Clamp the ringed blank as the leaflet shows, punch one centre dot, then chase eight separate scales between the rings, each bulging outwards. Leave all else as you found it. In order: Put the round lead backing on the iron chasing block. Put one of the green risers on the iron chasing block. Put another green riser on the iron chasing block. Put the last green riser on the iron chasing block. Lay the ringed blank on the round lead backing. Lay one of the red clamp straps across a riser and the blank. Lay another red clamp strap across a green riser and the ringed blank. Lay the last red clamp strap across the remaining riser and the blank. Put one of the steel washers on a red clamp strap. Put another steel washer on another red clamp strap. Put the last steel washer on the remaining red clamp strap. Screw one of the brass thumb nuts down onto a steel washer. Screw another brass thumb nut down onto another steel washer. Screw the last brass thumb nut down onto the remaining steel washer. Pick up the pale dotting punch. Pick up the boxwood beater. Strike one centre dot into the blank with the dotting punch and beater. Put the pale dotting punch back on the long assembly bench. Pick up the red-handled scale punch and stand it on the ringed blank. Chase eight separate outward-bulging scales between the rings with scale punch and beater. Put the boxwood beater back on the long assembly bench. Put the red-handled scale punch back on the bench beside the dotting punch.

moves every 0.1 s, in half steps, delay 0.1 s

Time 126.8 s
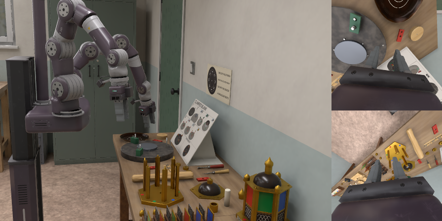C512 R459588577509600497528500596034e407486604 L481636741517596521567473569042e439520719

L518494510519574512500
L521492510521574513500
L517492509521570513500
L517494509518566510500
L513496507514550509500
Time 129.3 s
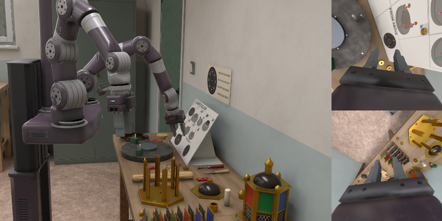C512 R467588518509600496545500589034e420486550 L525634677528594521592480466042e476520657

L496496498 B520434464
B519437465
B518439467
B517443470
B516449472
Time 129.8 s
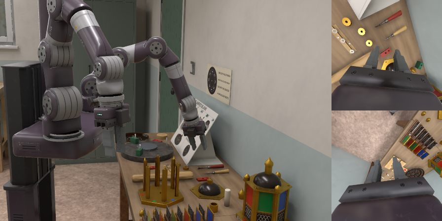C512 R465588475508600495556500583034e422486513 L543634625530594517587480454042e492520612

B514456476
B511463480
B509471484
B506481489
B504489494
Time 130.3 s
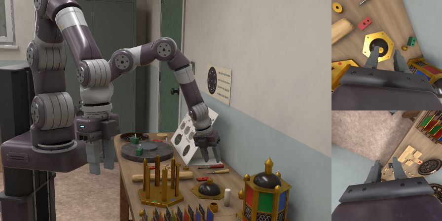C512 R461588449508600494563500578034e422486494 L551634592532594515583480448042e498520587

hold
hold
hold
hold
hold
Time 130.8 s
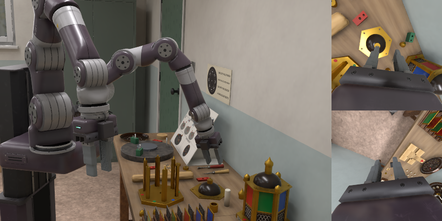C512 R460588448507600494563500578034e422486492 L551634591532594514583480447042e498520586

L520502495
L543508493
L563514490
L578514487
L587516484
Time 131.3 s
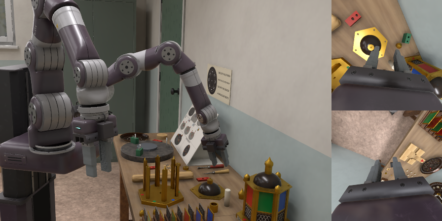C512 R460588447507600494563500578034e422486492 L562636588532594515583480447042e505527585

L588516485
L585514485
L575512486
L558508489
L540506493
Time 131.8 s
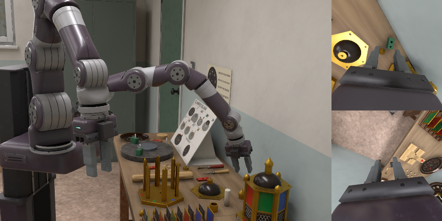C512 R460588447508600494563500578034e422486493 L584641584531594515583481447042e512546583

L520502498
hold
hold
L499496501500500500500
hold
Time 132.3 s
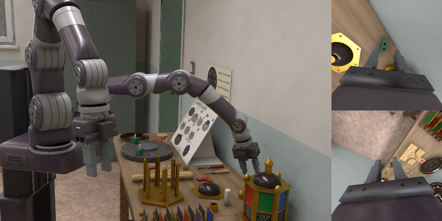C512 R460588447507600494563500578034e422486493 L588642584532594515582480447042e512550583

hold
L501518501
L506540503
L507558507
L510566507
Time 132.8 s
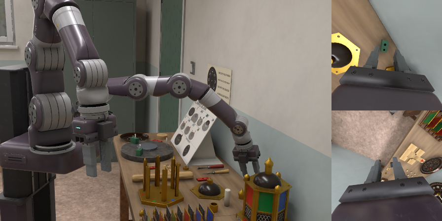C512 R460588447507600494563500578034e422486493 L590647584532594515583481447042e513558583

L508564506
L507554504
L504542504
L504532504
L500516503
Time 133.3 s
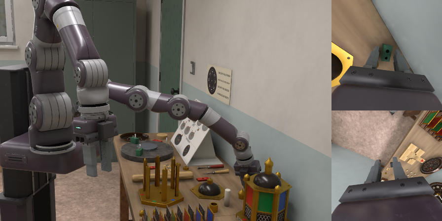C512 R460588447507600494563500578034e422486493 L592662585531594514583481447042e512576584

L499506501
hold
L496500501500500500460
L497496500501500499460
L497498500501500499462
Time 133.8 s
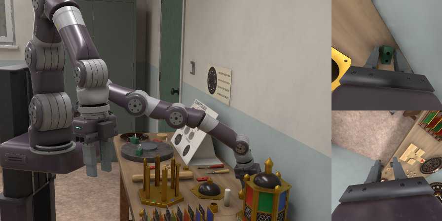C512 R460588447507600494563500578034e422486493 L592664585532594515582480447025e511582584

hold
hold
hold
L494472500
L487444498497498500500
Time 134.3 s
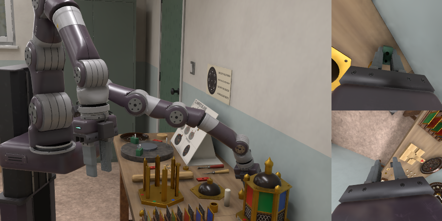C512 R461588447507600494563500578034e422486493 L592663585532594515582480447024e512578584

L476416498496488501500
L463402502493478504500
L459394506489470505500
L456394509487466507500
L456394509489466505500
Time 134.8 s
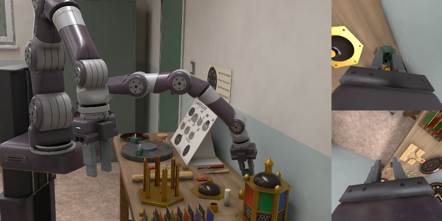C512 R460588447507600494563500578034e422486493 L584638586527595514592479466024e511544585

L456398506489464505500
L453400509487464507500
L449402513487462507500
L434414521490460507500
L421430528491458508500
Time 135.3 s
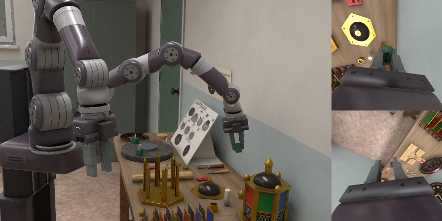C512 R460588447507600494563500578034e422486493 L570613589518598511598482502024e501519588

L410450539493458510500
L403470546494460508500
L401486550497462508500
L400494551497462508500
L398498550497462508500
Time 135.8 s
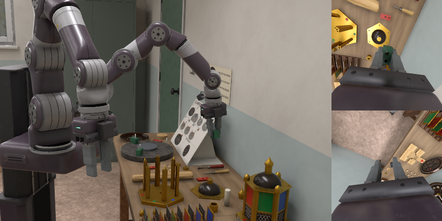C512 R460588447507600494563500578034e422486492 L545606601508599511592489537024e488504594

L398498550497464508500
L400496551498464510500
L397496551498462510500
L398498550498462507500
L400498548498464507500
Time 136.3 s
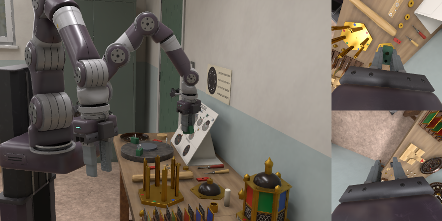C512 R460588447507600494563500578034e422486492 L518606614498600509575496566024e476496601

L398496550498464510500
L397496551498464510500
L400498551498462507500
L398498550498462507500
L400496548498464510500
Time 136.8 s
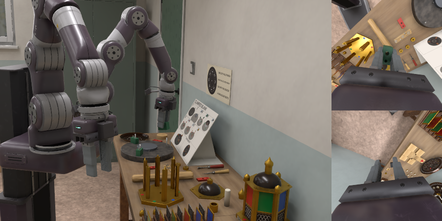C512 R460588447507600494563500578034e422486492 L495606626490599505552501586024e467492607

L398498550498462510500
L404508550500458511500
L415522547501452513500
L461552531504448513500
L512578513505448514500
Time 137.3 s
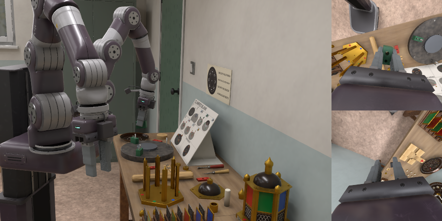C512 R460588447508600494563500578034e422486492 L471612639480598497509505599024e461494620

L545584498505456514500
L555578492507466510500
L547558489506476506500
L533540491503482503500
L514518495501490501500
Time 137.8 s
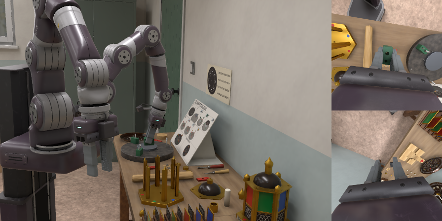C512 R461588448507600494563500578034e422486492 L482630638471595494480500598024e480510627

hold
hold
hold
L500498500 B500501500
B497507500
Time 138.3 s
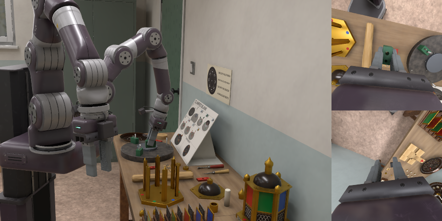C512 R460588448507600494563500578034e422486493 L483631637471595494478500598024e481511628

B493517500
B487530500
B483541500
B479549499
B477555499
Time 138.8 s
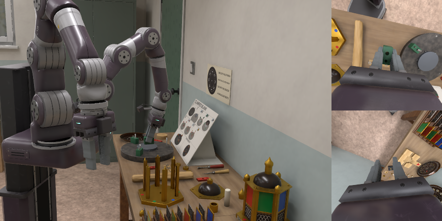C512 R457588462507600494563500578034e419486505 L479631652471595494478500598024e478511640

B475558500
B476556500
B478553500
B481548499
B484537500
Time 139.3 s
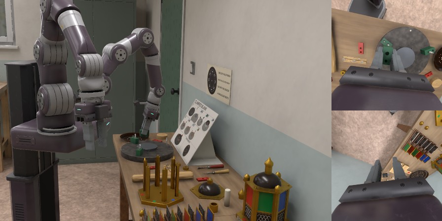C512 R449587497508600494563500578034e411486542 L472631687471595493479500598024e470511677

B488527500
B494515500
B501506500
B511508500
B523516500
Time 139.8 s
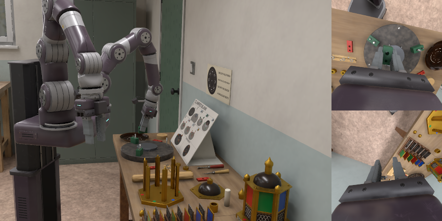C512 R448588505508600494563500577034e410486549 L470631695471596494479500598024e469511685

B533526500
B541532501
B546536501
B548537500
B545536500
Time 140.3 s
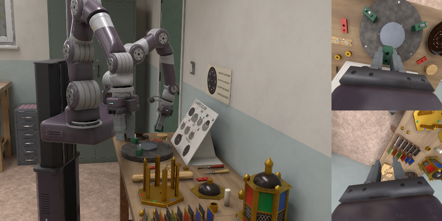C512 R475588519507600494563500578034e436486563 L497631709471595493478500598024e495511698

B539531500
B532525500
B522517500
B511508501
hold
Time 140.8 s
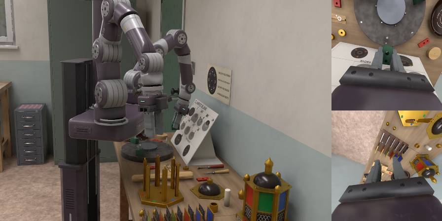C512 R492588528507600494563500578034e453486572 L514631718470595493478500598024e511511707

hold
hold
hold
hold
hold
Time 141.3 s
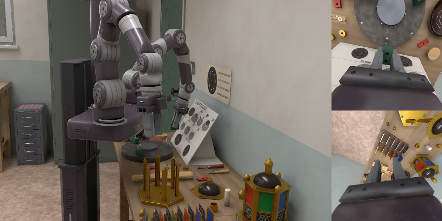C512 R491588527507600494563500578034e453486572 L513631717471595494478500598024e511511707

hold
hold
L479510492
L464524488
L458530488
